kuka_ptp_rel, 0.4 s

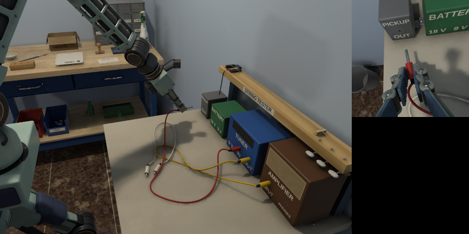R joints -49 33 -31 114 -113 -8 -46, 588 205 898, 55 10 -83, 16 -99 -1, 13. Torso joints 321. Camera 302 -615 1390, 26 81 -53, 95 -31 1

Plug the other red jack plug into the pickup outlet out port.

PTP_REL {A1 -11.82, A2 9.99, A3 -13.55, A4 -6.16, A5 -2.91, A6 -6.29, A7 17.88}
GRIP(0.0)
SET_torso({t1 -0.9})
